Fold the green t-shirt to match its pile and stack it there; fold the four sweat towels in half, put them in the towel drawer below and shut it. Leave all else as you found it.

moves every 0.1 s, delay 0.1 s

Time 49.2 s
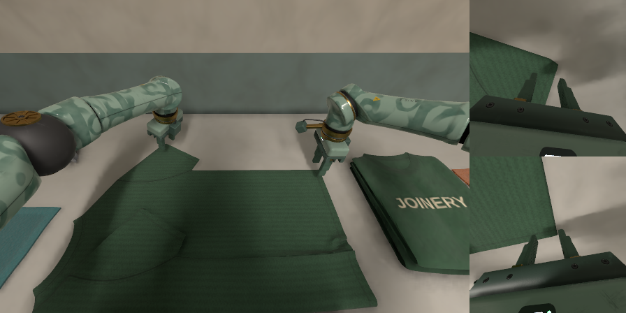C545 R564615351500600502500498600042e603542291 L443615378474595518548496588042e428548302 E500545

R500514499 L499513500499504504500
R500511499 L499511500
R500506499 L500506499
L500501499500500500500
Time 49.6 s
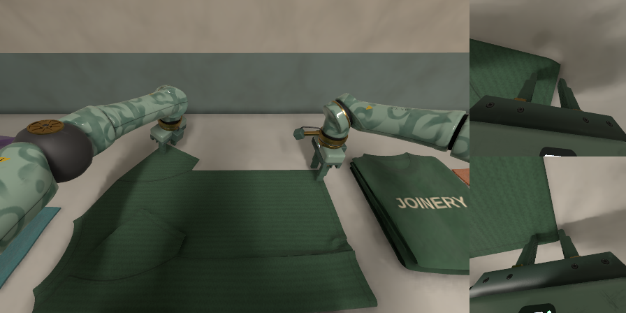C545 R564621351500600500500500600042e601545292 L443621378471594518552500585042e433552302 E500545

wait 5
R500499500
hold
hold
R500501499 L500501500
R500502499 L500502500
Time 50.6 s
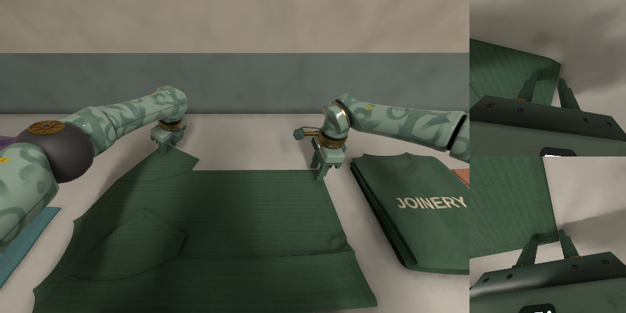C545 R564621351500600500500500600042e601545292 L443621378471594518552500585042e433552302 E500545

R500503500 L500502499
R500503500 L500501499
L500501499
hold
